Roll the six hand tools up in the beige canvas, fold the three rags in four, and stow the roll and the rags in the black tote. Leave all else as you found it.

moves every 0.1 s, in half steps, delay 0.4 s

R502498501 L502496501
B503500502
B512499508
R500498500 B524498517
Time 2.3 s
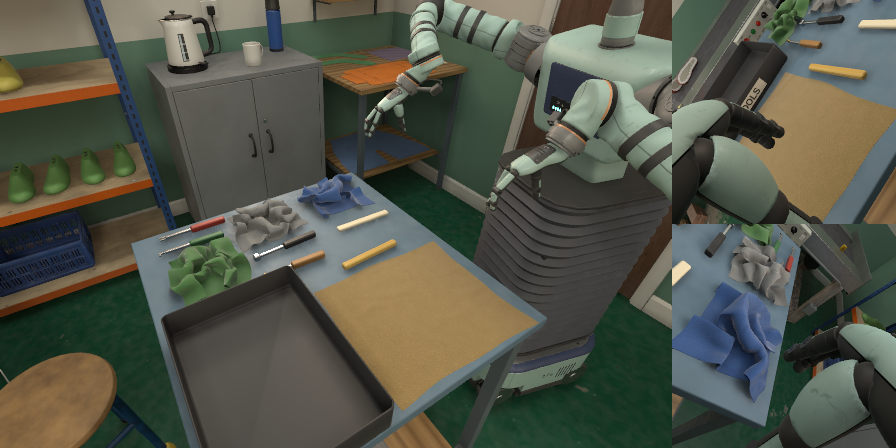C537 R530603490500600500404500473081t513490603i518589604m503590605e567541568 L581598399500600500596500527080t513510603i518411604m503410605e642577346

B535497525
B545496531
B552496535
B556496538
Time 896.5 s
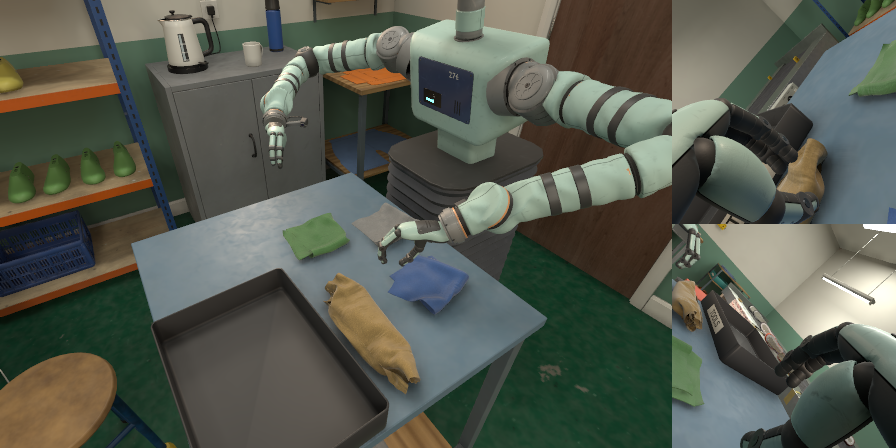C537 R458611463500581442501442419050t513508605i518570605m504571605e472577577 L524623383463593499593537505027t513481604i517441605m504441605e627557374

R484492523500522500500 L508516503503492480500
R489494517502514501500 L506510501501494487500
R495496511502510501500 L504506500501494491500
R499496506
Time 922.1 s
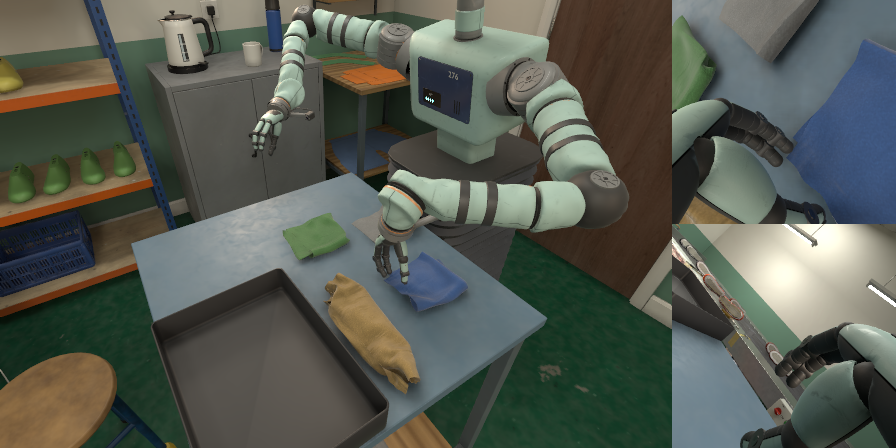C537 R449607473479581445472441424050t513508605i518570605m504571605e473549579 L526633384520591465545459420045t513489605i518431605m503432605e597580372

hold
hold
hold
L500498504 B500502500
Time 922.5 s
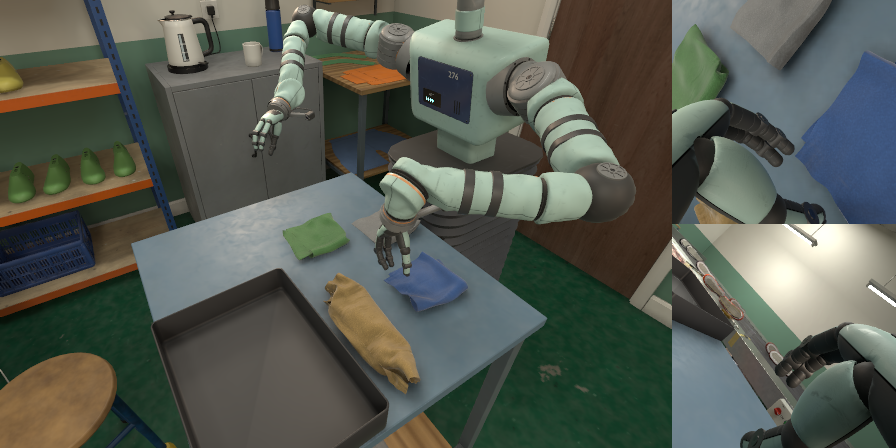C537 R449607473479581445472441424050t513508605i518570605m504571605e473549579 L526627384520591465545459421044t513489605i518432605m503432605e597576371

L497496508 B500503500
L497496508 B501505500
L495498511 B501507500
L493498515 B500508500
L494498517 B500509501
L493496519 B501511501
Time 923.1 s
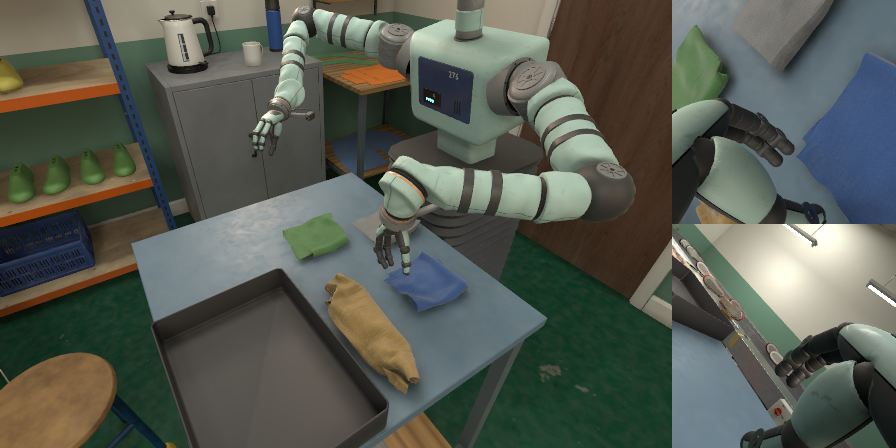C537 R450607473480581445472441424050t513508605i518570605m504571605e473549578 L526627384520591465545459421044t513489605i518432606m503432605e597576371

L490496520 B501512500
L489498521 B500513500
L489498526 B500514500
L488496528 B501515500
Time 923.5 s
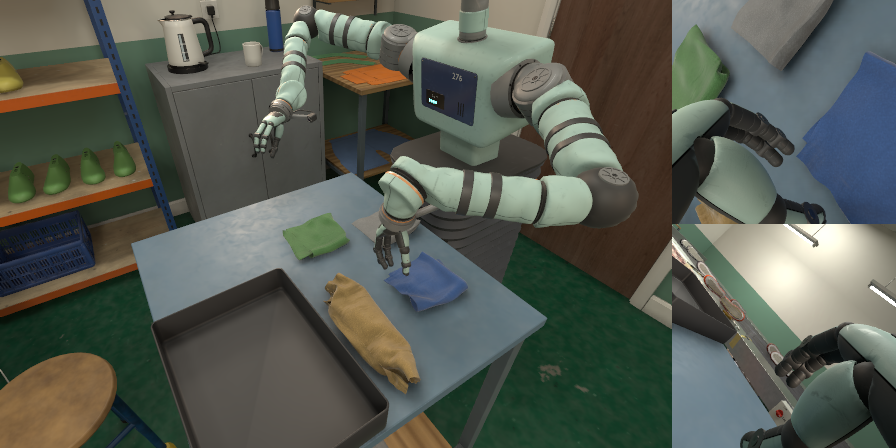C537 R451607469480581445472441424050t513508605i518570605m504571605e475549575 L526627384520591465545459421044t513489605i518432606m503432605e597577368

L488498528 B501515500
L486500527 B501515501
L487496529 B501516501
L486496529 B500517500
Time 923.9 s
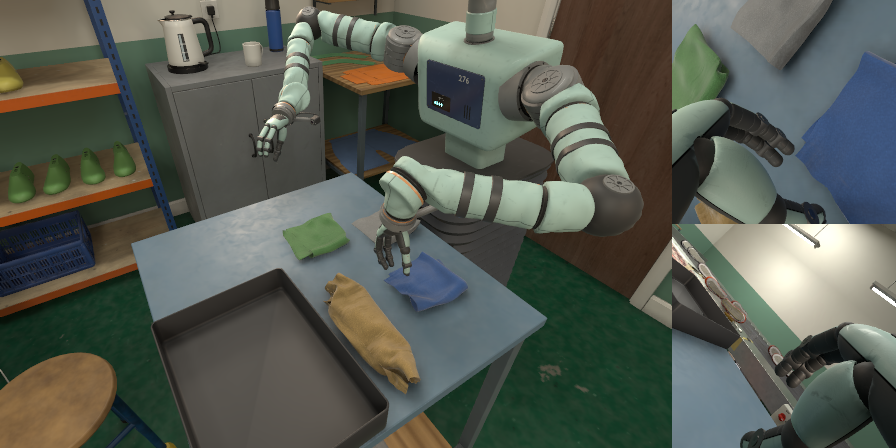C537 R454607464480581445473441424050t513508605i518570605m504571605e477549570 L526627384521591465545459421044t513489605i518432606m503432605e596577364

L486498529 B500516500
L488496528 B501515501
L486496527 B501515501
L486498526 B501515500
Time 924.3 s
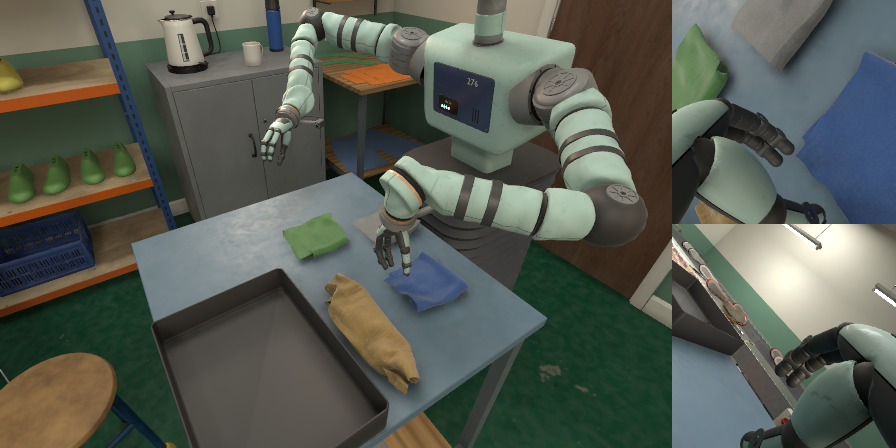C537 R457607458480581445473441424050t513508605i518570605m504571605e480549564 L526627384521591465545459421044t513489605i518432606m503432605e595578359

L489498526 B501514500
L490496524 B500513500
L491496522 B500512500
L492496521 B500511500
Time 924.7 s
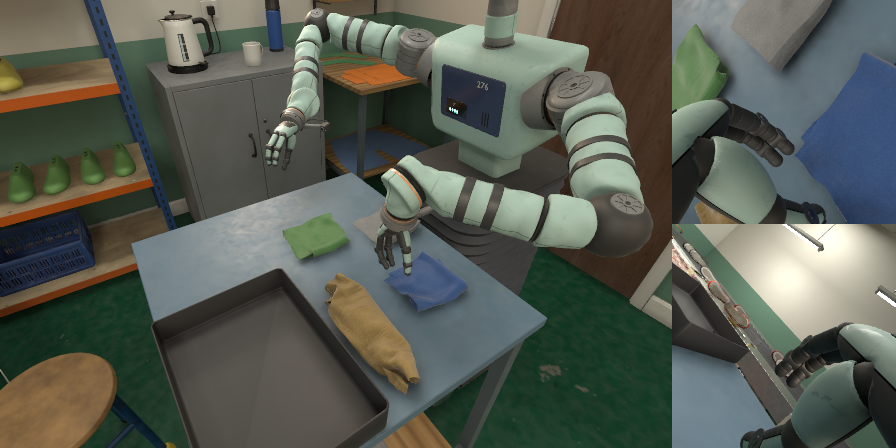C537 R461607452480581445473441424050t513508605i518570605m504571605e484549557 L526627384521591465545459421044t513489605i518432606m503432605e593579354

L492498516 B501510500
L493498515 B501508500
L495498511 B500506501
L496496510 B500505501
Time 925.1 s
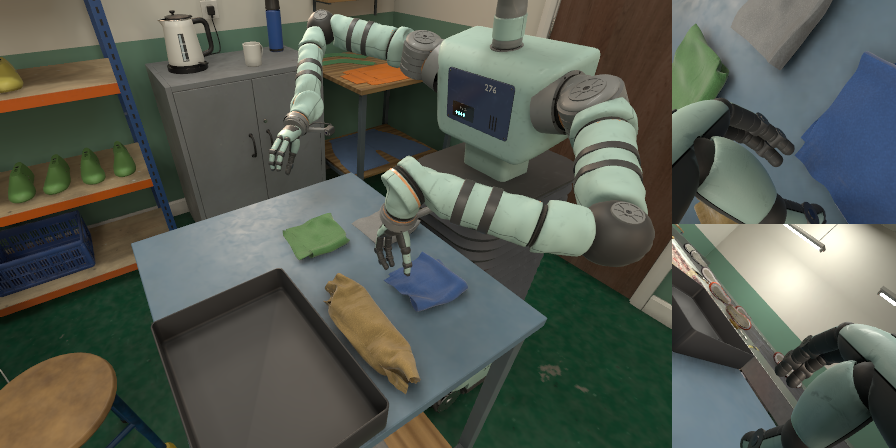C537 R464607447480581445473441424050t513508605i518570605m504571605e487549552 L526627384521591465545459421044t513489605i518432606m503432605e592580350

L499496509 B500504500
hold
L500498507 B501501500
L500496512 B502502500
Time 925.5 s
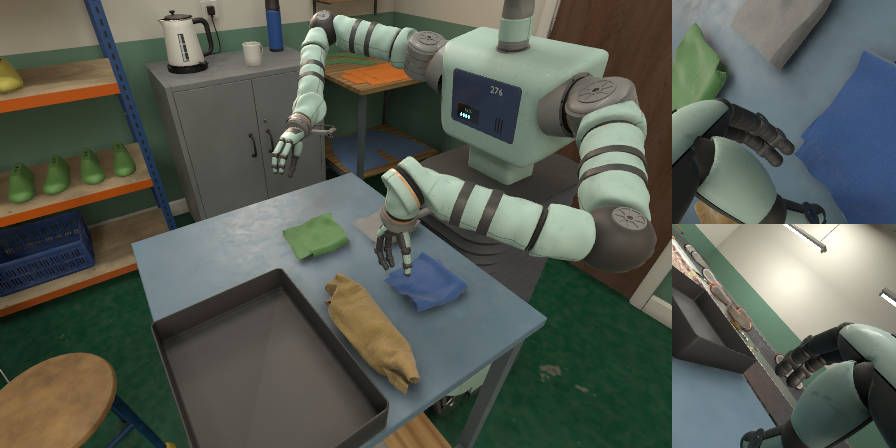C537 R466607443480581445473441424050t513508605i518570605m504571605e489549548 L526627383521591465546459421044t513489605i518432606m503432605e591580348

L500496514 B504504500
L505498518 B506507500
L507498519 B508509500
L508498521 B509510500
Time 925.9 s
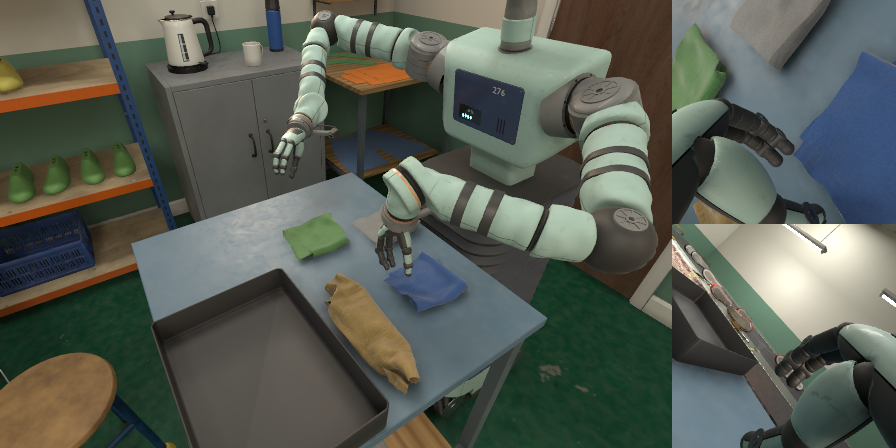C537 R467607442480581445473441424050t513508605i518570605m504571605e489549548 L526627384521591465546459421044t513489605i518432606m503432605e591580348

L508498524 B509510500
L507498526 B509510500
L507496526 B509509500
L508496521 B507507499
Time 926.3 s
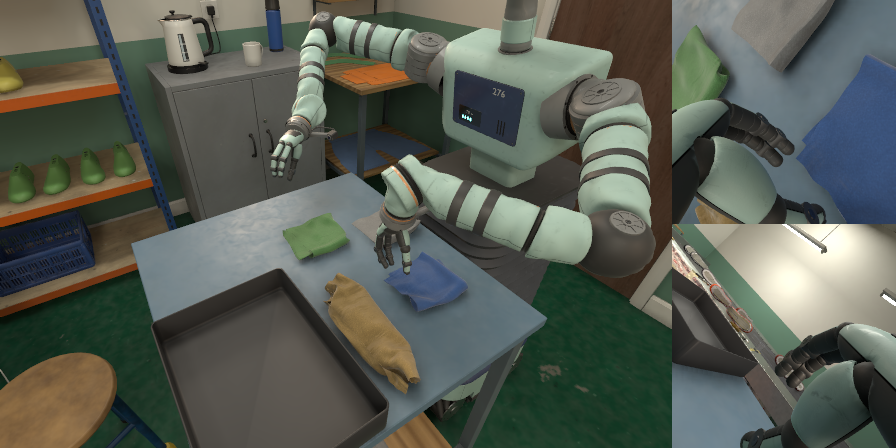C537 R466607439480581445473441424050t513508605i518570605m504571605e488549544 L526627384521591465546459421044t513489605i518432606m503432605e589580345

L505498515 B505505499
L504496512 B503504500
hold
hold
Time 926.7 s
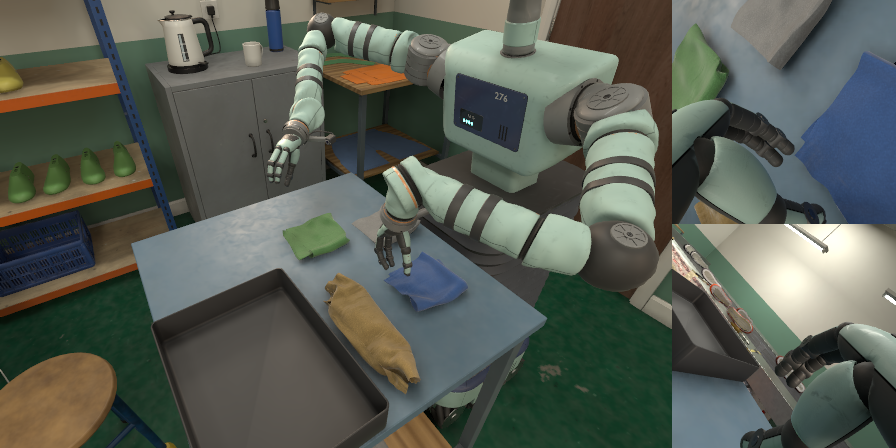C537 R465607433480581445473441424050t513508605i518570605m504571605e487549538 L526627384520591465546459421044t513489605i518432606m503432605e586580340

hold
hold
hold
hold
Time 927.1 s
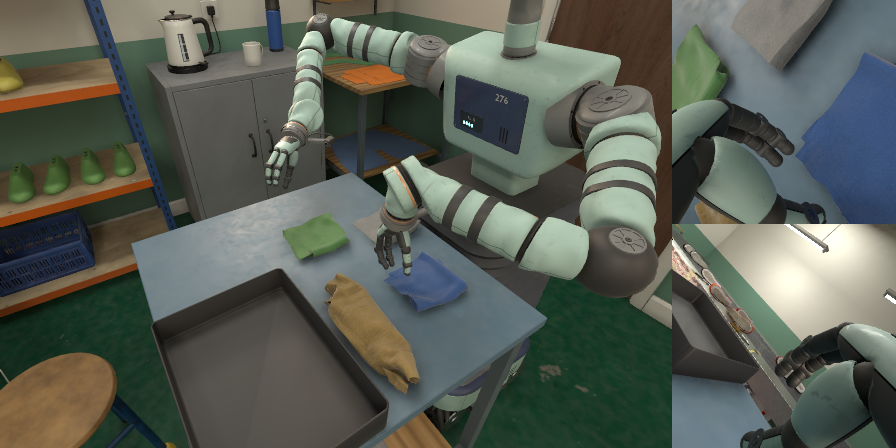C537 R464607431480581445473441424050t513508605i518570605m504571605e487549536 L526627384520591465545459421044t513489605i518432606m503432605e585580338

hold
hold
L510496499503500502500
L517494496507502504500
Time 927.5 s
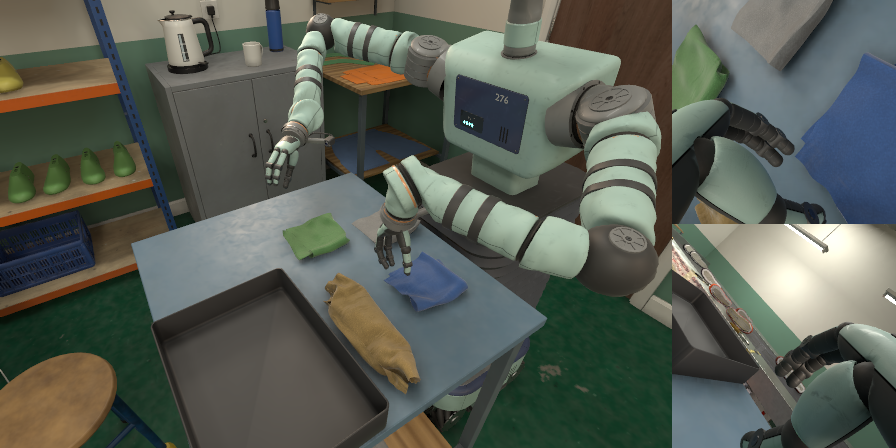C537 R464607431480581445473441424050t513508605i518570605m504571605e487549536 L526627384521591465545459421044t513489605i518432606m503432605e585580338

L526494493510502506500
L534494491515502510500
L544494490521504511500
L550494489523504512500
